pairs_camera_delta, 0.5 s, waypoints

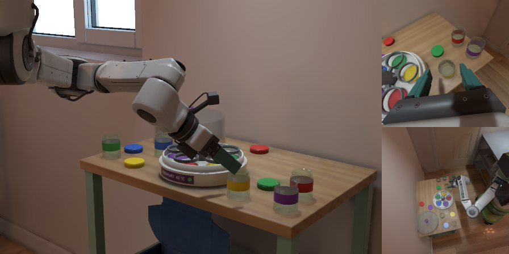R 79 77 1185, 69 57 44, 38 23 -89, 68. Camera 469, 0 -97 -25

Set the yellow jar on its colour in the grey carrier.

position x=+27 y=+27 z=+17
